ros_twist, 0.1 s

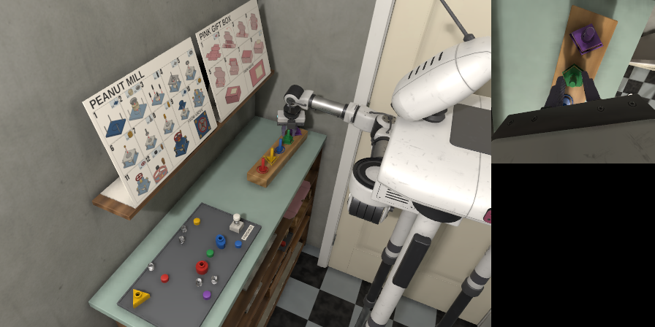R 646 -458 87, 11 -23 -97, -90 -43 0, 32. Base. Camera 233 817 1015, 34 -69 -64, -90 -44 1

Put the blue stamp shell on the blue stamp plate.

twist: {linear: {x: -0.006, y: 0.079, z: 0.134}, angular: {x: 0.09, y: 0.00, z: 0.00}}
gripper: {position: 0.035}
cmd_vel: {linear: {x: 0.000, y: 0.000}, angular: {z: 0.00}}
